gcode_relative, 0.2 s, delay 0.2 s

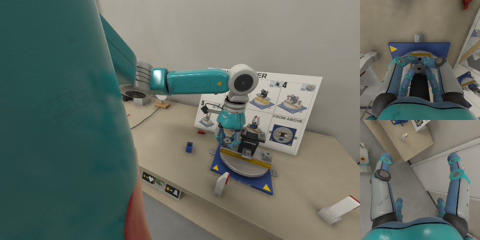R 328 -370 432, 57 50 -66, 73 -67 13, 126, tips 0 -73 123, 72 0 123, 0 72 123, -72 0 123. L 422 269 75, 2 -2 -100, 21 98 -2, 19, tips 0 12 123, 14 0 122, 0 -20 123, -19 0 122. Base. Head 60 33. Camera 119 77 369, 42 72 -54, 86 -51 0

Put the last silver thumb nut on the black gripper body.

T2 G91 G1 X0.2 Y-0.2 Z2.5 A0.0 B0.0 C0.0 S23.3
T2 M100 (thumb) 0.0 6.7 1.6
T2 M100 (index) 8.5 0.0 2.3
T2 M100 (middle) 1.0 -9.3 2.2
T2 M100 (ring) -8.5 0.0 2.3
